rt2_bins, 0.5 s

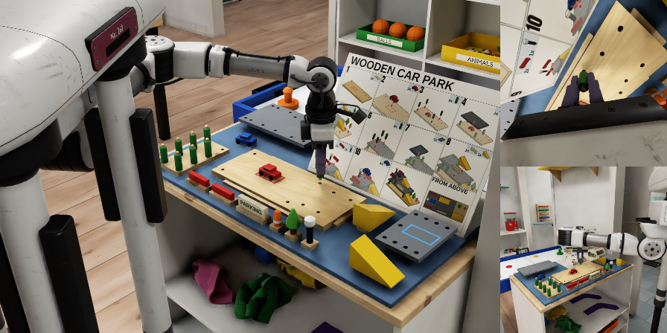R 622 -400 70, 0 0 -100, -99 -14 0, 17. Base. Camera -598 -461 757, 86 16 -49, 16 -99 -4

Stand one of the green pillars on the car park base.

0 128 128 125 128 128 126 255 128 128 128
